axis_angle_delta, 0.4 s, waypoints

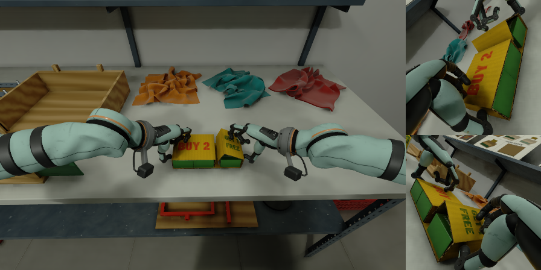R 580 -89 36, 15 52 -84, 67 57 47, 31, tips 12 9 91, 13 69 91, 5 36 63. L 579 63 29, 17 -16 -97, -72 66 -23, 30, tips 13 -10 91, 13 -69 91, 5 -37 63. Base. Head 0 26. Camera 257 -1 404, 71 0 -70, 0 -100 0

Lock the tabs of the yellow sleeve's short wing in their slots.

right position: 0.1 0.3 -0.2; rotation: -0.96 -0.13 0.24 6.1; gripper: 3.0; thumb: 0.1 0.0 0.0; index: 0.0 0.0 0.1; middle: 0.0 0.0 0.0
left position: 0.0 0.0 -0.2; rotation: 0.48 0.82 -0.30 0.2; thumb: 0.0 0.0 0.0; index: 0.0 0.0 0.1; middle: 0.0 0.0 0.0
base: 0.0 0.0 0.0
